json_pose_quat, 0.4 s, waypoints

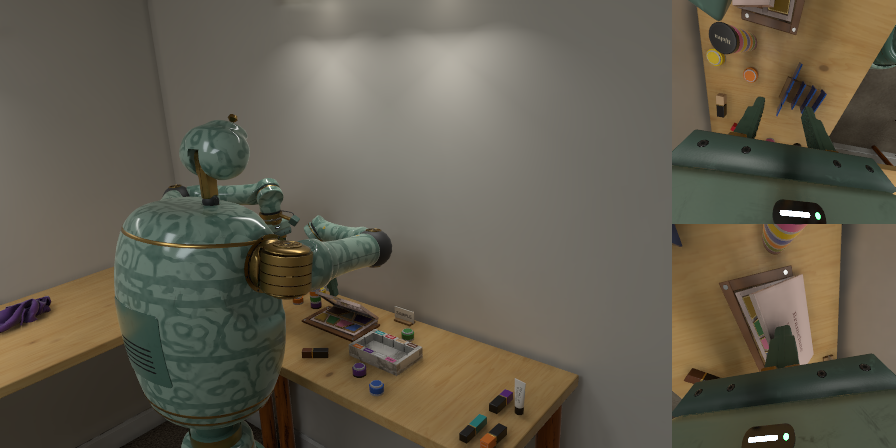R 506 67 94, 20 1 -98, 98 2 20, 0. L 436 239 185, 0 0 -100, -100 -1 0, 52. Base. Camera -635 -1083 837, 68 67 -31, 68 -73 -7
{"right": {"position": [0.506, 0.067, 0.094], "rotation": [0.067, 0.695, 0.713, 0.072], "gripper": 0.000}, "left": {"position": [0.436, 0.239, 0.185], "rotation": [0.001, 0.711, -0.703, 0.002], "gripper": 0.052}, "base": [0.000, 0.000, 0.000]}

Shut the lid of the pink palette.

{"right": {"position": [0.468, 0.066, 0.035], "rotation": [0.000, 0.698, 0.716, 0.001]}, "left": {"rotation": [0.000, 0.711, -0.703, 0.003]}}
